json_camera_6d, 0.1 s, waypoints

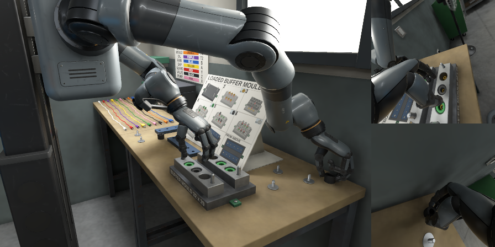R 428 148 757, 4 96 29, 87 11 -47, 24, tips 17 23 124, 25 64 125, 6 63 125, -13 40 67. L 27 88 736, 6 96 29, -87 -9 48, 49, tips 17 -14 124, 26 -79 125, 6 -79 125, -13 -42 61. Base. Camera 409, -3 -95 -30
{"right": {"position": [0.428, 0.148, 0.757], "rotation": [0.483, -0.273, 0.832, 0.875, 0.111, -0.472], "gripper": 0.024, "thumb": [0.017, 0.023, 0.124], "index": [0.025, 0.064, 0.125], "middle": [0.006, 0.063, 0.125], "ring": [-0.013, 0.040, 0.067]}, "left": {"position": [0.027, 0.088, 0.736], "rotation": [-0.487, 0.276, -0.829, -0.872, -0.091, 0.481], "gripper": 0.049, "thumb": [0.017, -0.014, 0.124], "index": [0.026, -0.079, 0.125], "middle": [0.006, -0.079, 0.125], "ring": [-0.013, -0.042, 0.061]}, "base": [0.000, 0.000, 0.000]}

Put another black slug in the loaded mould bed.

{"right": {"position": [0.427, 0.140, 0.754], "rotation": [0.483, -0.272, 0.832, 0.875, 0.112, -0.471], "gripper": 0.008, "thumb": [0.018, 0.034, 0.122], "index": [0.024, 0.058, 0.124], "middle": [0.006, 0.061, 0.123], "ring": [-0.013, 0.040, 0.065]}, "left": {"position": [0.013, 0.062, 0.765], "rotation": [-0.420, 0.285, -0.862, -0.906, -0.071, 0.418], "gripper": 0.051, "thumb": [0.017, -0.012, 0.124], "index": [0.026, -0.080, 0.125], "middle": [0.006, -0.080, 0.125], "ring": [-0.013, -0.041, 0.065]}, "base": [0.000, 0.000, 0.001]}
